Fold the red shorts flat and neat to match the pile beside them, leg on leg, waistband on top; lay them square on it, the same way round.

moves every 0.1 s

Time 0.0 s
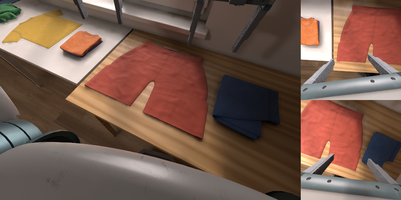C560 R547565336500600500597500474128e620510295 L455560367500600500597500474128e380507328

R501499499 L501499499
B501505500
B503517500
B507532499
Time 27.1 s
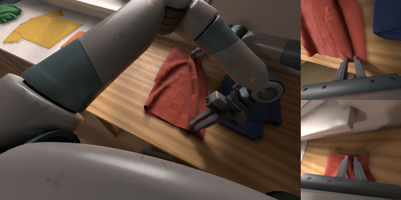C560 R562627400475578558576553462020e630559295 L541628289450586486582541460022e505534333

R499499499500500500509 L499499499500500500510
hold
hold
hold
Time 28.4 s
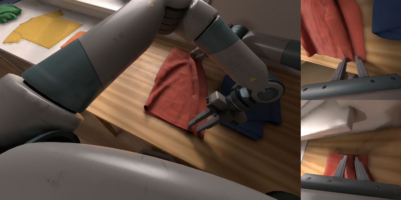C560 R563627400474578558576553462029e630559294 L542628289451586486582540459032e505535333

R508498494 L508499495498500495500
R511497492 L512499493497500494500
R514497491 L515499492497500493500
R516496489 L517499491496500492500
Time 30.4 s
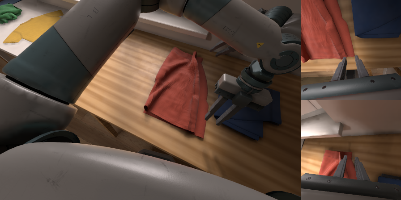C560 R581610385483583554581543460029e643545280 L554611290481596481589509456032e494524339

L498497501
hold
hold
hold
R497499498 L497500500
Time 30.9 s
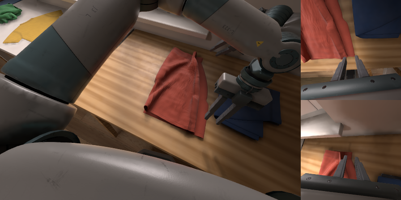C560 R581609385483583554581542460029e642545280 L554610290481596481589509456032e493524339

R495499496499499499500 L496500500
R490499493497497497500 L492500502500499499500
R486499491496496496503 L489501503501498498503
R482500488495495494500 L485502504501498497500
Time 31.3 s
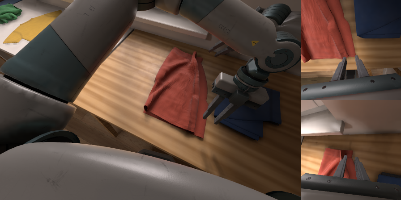C560 R579609383484584551583539461032e641544282 L552611291482597481590508457035e490523340

R479501486494494493500 L483503505501497497500
R477503484492492492500e484489519 L482504506501497497500
R476504484491491492503e482487520 L481506507502496497500
R475506483490491491500 L481507506502496497500
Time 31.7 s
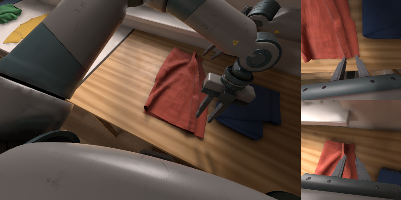C560 R572610379487589544589530465036e637540287 L547612293486597482591506460035e484523344

R475508483490490491500 L481509506502496496504
R477509485490490490500 L483510505502496496500
R480511486490489490504 L485511505502496496504
R483512488489489489500 L490512503502496496500
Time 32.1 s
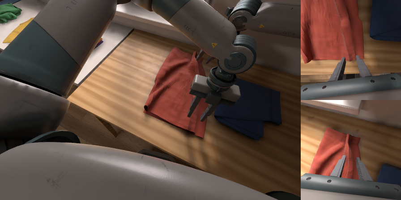C560 R564613373493595531595516473040e629537295 L541615295491598484594503465040e477523347

R487513491489490490500 L493513502502496497500e492503504
R490514494491492491500 L495515500e498505502
R493515495494494494500 L497516501
R495517497497496496500 L498517500
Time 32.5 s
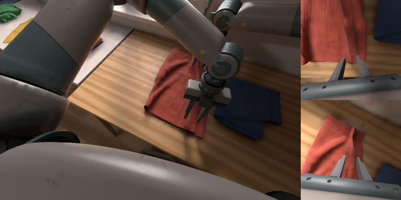C560 R560619370501598518599501484039e621536302 L539621296495599485595500469040e475524348

R498519498 L499517500
R498521498 L499517499
R498521498 L498517499
R498518499 L498514499
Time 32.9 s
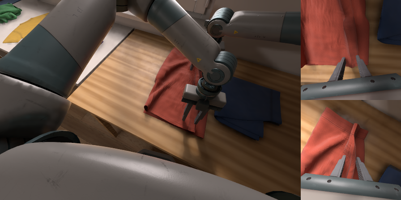C560 R559626370503598517599500486039e620540304 L539628296495599485595500469040e476529348

R498515499 L499511500
R499511499 L499508500
R499507499 L499506499
hold
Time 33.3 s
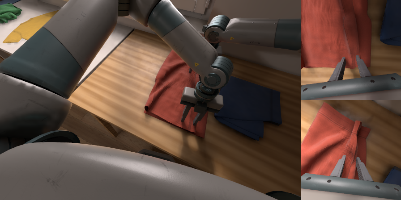C560 R559631370503598517599500486039e619543304 L539631297495599485595500469040e477531349

hold
hold
R499499499500500500496 L499500500500500500496
hold
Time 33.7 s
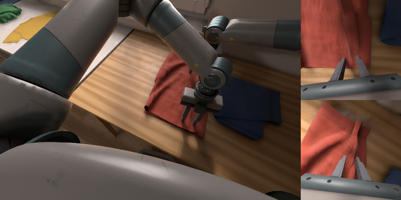C560 R559631370503598517599500486035e619544304 L539632297495599485595500469036e477531349

R500500499
hold
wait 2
L500500499
hold
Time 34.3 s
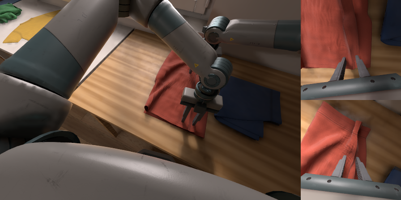C560 R559632370503598517599500486035e620544304 L539632297495599485595500469036e477532349

hold
L499499499
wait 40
R499499499500500500496 L499500500500500500495
hold
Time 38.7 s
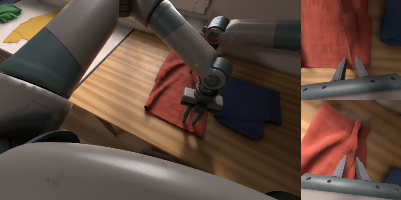C560 R559632370503598517599500486031e620544304 L539632297495599485595500469031e477532349

R500499499 L499500499
R500499499500500500497
hold
hold
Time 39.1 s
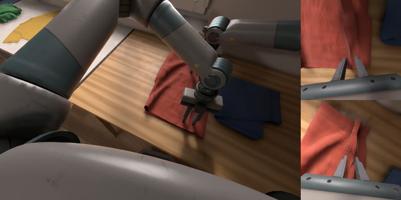C560 R559632370502598517599500486029e620544304 L539632297495599485595501469031e477532349

R499499500500500500497 L500500499500500499496
hold
R499499499
L499499499500500500497
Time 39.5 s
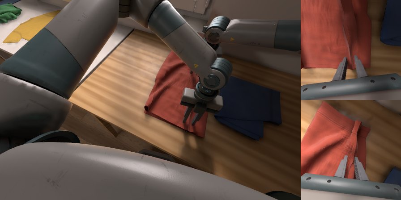C560 R559632370502598517599500486026e620544304 L539632296495599485595500469027e477532349

hold
hold
hold
R500499499500500500497 L499500500500500500497
hold
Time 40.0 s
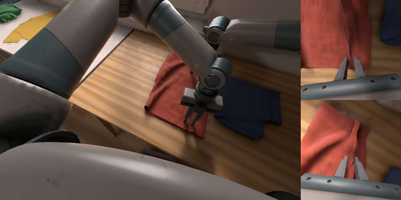C560 R560632369502598517599500486023e620544304 L539632296495599485595500469021e477532349

R500499499500500500497
L500499499
R499499499500500500497 L500499499500500500496
hold
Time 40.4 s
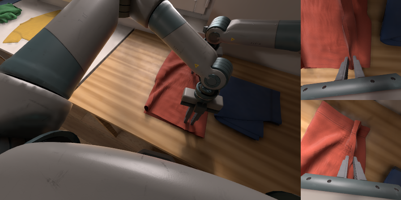C560 R560632369502599517599500486017e620544304 L539632296495599485595500469018e477532349

R500499499
hold
R500499499500500500496 L499500499500500500496
hold
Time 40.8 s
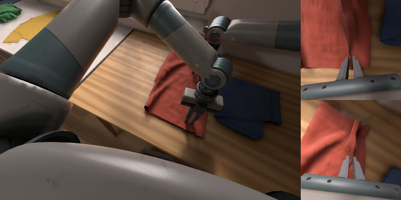C560 R560632369502599517599500486013e620544303 L539632296495599485595500469014e477532348

L499500499500500500497
hold
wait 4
L499499499501500500503
hold
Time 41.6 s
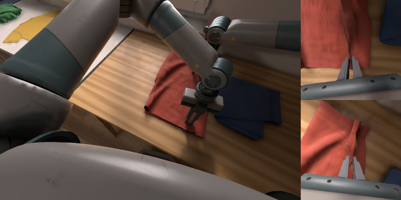C560 R560632369502599517599500486013e620544303 L539632296495599485595500469014e477532348

hold
L499500500500500499497
hold
hold
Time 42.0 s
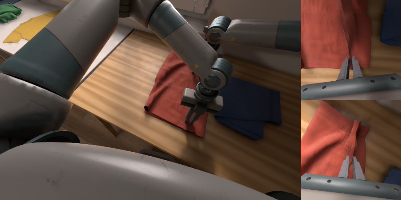C560 R560632369502599517599500486013e620544303 L539632296495599485595500469011e477532348

hold
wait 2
L499499499500500500503
hold
hold
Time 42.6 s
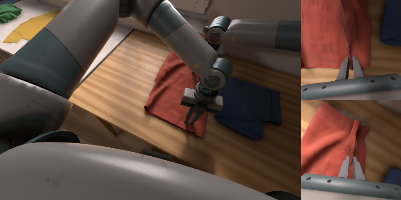C560 R560632369502599517599500486013e620544303 L539632296495599485595500469014e477532348

L500500499500500500497
hold
hold
hold
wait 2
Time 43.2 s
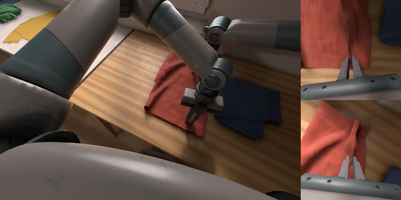C560 R560632369502599517599500486013e620544303 L539632296495599485595500469011e477532348

L499499500500500500503
hold
L499499500500500500497
hold
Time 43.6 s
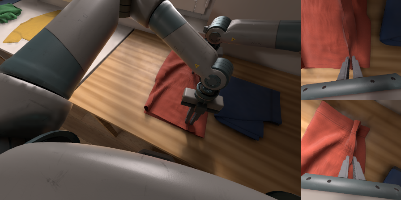C560 R560632369502599517599500486013e620544303 L539632296495599485595500469011e477532348

hold
L499500499
hold
hold
L499499499500500500503
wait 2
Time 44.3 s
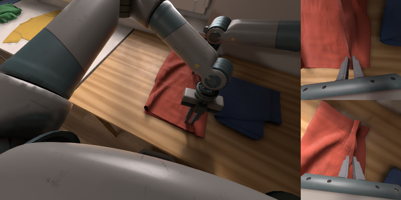C560 R560632369502599517599500486013e620544303 L539632296495599485595500469014e477532348

L499500499500500500497
hold
hold
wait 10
R500499499500500500493 L499499500500500500494
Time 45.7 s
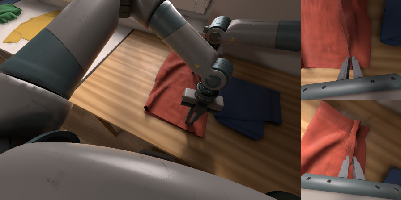C560 R560632369502599517599500486013e620544303 L539632296495599485595500469011e477532348

R501499499500500500493 L500499499500500500494
R501499498500500500495
hold
hold
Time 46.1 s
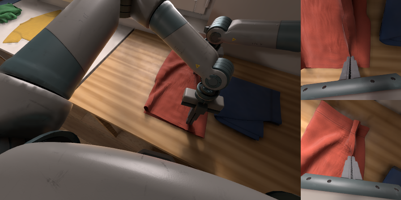C560 R561632369502599517599500486002e621544303 L539632296495599485595500469003e478532348

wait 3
R499498500 L499499499
R499497500 L499497499
R499495499501500500500 L500495499
R500493499501500501500 L500492499
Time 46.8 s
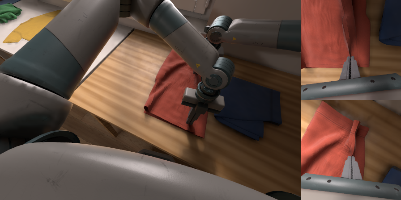C560 R561631369502599517599500486002e621543303 L540631296495599485595500469003e478532348

R500490499 L501490498500500501500
R501489499501500502500 L502489497
R502488498501500502500 L503488497500500502500e506491496
R503489497502500503500 L504488497
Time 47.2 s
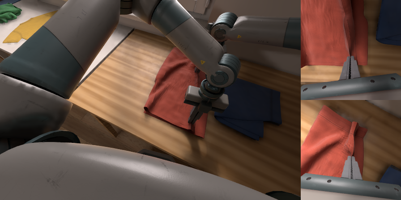C560 R561627369500598519599503486002e623542301 L541627295493599485595502469003e479529347

R503490497502500503500 L504490496500500502500
R503493497502500503500 L505493495500500502500
R505495497502500505500 L507496495500500503500
R506497496503500508500 L509498495501500504500
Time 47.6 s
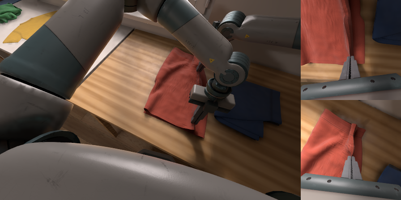C560 R563625368495598521599508486002e627542298 L543625294490598485595505469003e482527346

R509498494504500510500 L512499493501500505500
R511499494505500511500 L513499492501500506500
R512499494506500511500 L513499492501500505500
R510500495505500510500 L512500493500500505500
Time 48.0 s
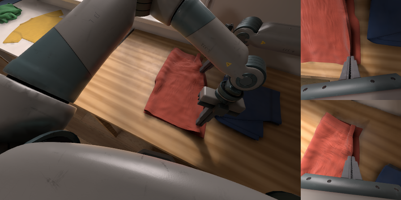C560 R567625366482595527597522487002e636546289 L548625292483598486594512469003e490528342

R508500495504500508500 L510501494501500504500
R506502496503500506500 L508502495
R506504497502500504500 L506504496501500502500
R505505497502500503500 L505506496
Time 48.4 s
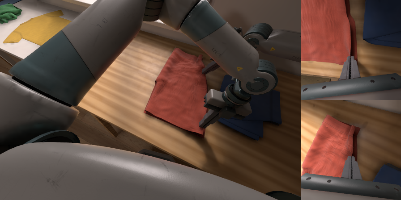C559 R570626365475592530595529488002e641549282 L551626290480597487594516469003e496529339

R503505498502500503500e505505493 L505507497501500501500
R502505498 L503506498501500501500
R502503498501500502500 L502504498
R501502498 L501503498
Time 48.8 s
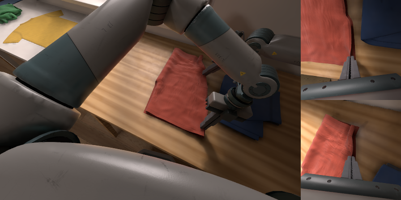C559 R571628365473591532594532488002e643550280 L552629290478597488594517469003e498531337

hold
hold
hold
R499499499500500500514 L499499499500500500513
hold
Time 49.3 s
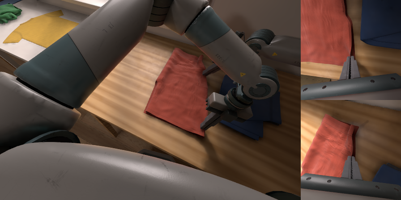C560 R571629364473591532594532488006e643551279 L552629290478597488594517469003e499532337

hold
L499499500
R498499500500500500510 L499499500500500500510
hold
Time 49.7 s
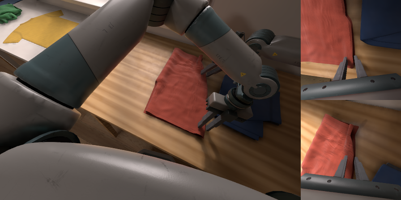C559 R571629364472591532594533488026e643551279 L552629290478597488594517469026e499532337

R499499500
R501498499 L500498499500500499500
R503496498 L501495499500500498504
R506494497 L503492498499500497500
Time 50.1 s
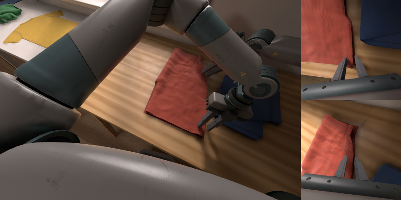C560 R571629364472591532594533488026e643551279 L553629289479597488594516469030e499531337

R508492497500500500505 L504489498498500495500
R508489498500501499500 L504486499497500495500
R506487499499502498500 L502483500498501495500
R503484500498504497500 L500480502499502495500
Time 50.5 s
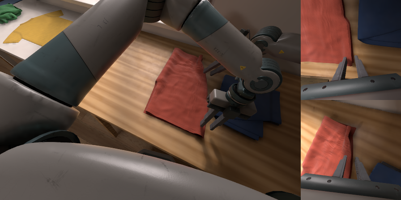C559 R574626364473591532594532488031e645549277 L554625289484598485594511469030e495530339

R501482502497505496500 L499479504499502496504
R501480504496505496500 L499478506499503496500
R501479506496505496503 L498479508499503496500e486488505
R501479507496505496500 L498480509500503496500e486489505
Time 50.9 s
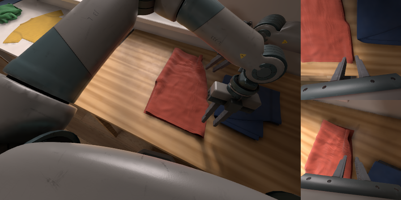C559 R575620365478593530594528481031e642545280 L554618291488598485594506466034e491526341

R501479508497505496500 L497480510500502496500e485489505
R501481507497504496500 L496482510500502497500
R501483507498503497500 L495485509499502498503
R501486505498502498500 L495489507
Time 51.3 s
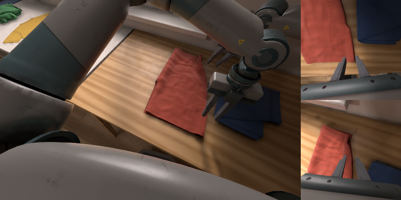C560 R576613368485595527594522475034e639540284 L554611295492598484593501463037e486522342

R501490504499502498500 L497492505500501499500
R500494502 L498495502500500499500
hold
hold
